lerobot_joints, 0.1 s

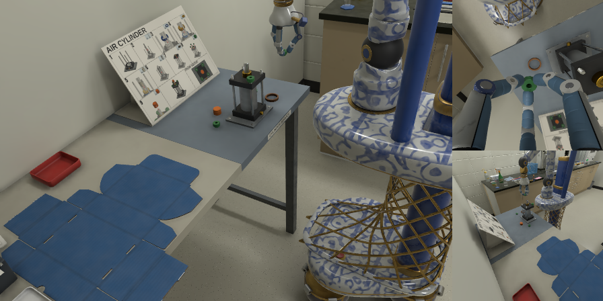R joints 37 -5 36 125 3 59 -39, 367 8 1017, -1 -1 -100, 79 61 -1, 18, tips 0 -15 146, 15 9 146, -16 10 146. Torso joints 506. Base. Camera -215 1106 1580, 49 -62 -61, -82 -56 -10
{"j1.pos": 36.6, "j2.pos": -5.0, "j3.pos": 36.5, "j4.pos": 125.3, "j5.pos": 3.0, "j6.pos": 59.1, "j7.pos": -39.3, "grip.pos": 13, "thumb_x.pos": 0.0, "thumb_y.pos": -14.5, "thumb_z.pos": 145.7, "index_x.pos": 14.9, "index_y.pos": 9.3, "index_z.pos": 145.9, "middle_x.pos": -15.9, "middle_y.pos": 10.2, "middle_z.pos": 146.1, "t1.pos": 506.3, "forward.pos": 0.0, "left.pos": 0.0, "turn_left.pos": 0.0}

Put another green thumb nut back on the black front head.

{"j1.pos": 31.6, "j2.pos": -0.6, "j3.pos": 41.5, "j4.pos": 121.4, "j5.pos": 0.6, "j6.pos": 59.3, "j7.pos": -33.0, "grip.pos": 2, "thumb_x.pos": -1.0, "thumb_y.pos": -8.7, "thumb_z.pos": 143.6, "index_x.pos": 0.5, "index_y.pos": 7.0, "index_z.pos": 139.3, "middle_x.pos": 3.5, "middle_y.pos": 2.4, "middle_z.pos": 135.1, "t1.pos": 506.3, "forward.pos": 0.1, "left.pos": 0.0, "turn_left.pos": 0.0}
